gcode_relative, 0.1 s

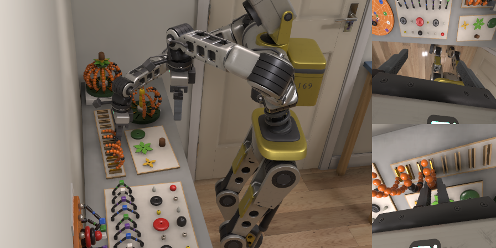R 541 -27 79, 11 11 -99, 24 -97 -8, 14. L 336 225 408, 0 0 -100, 0 -100 0, 110. Base. Camera 373 1330 1160, -5 -80 -60, -100 2 5

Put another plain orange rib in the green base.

T1 G91 G1 X0.0 Y-0.1 Z3.6 A0.0 B0.0 C0.0 S0.2
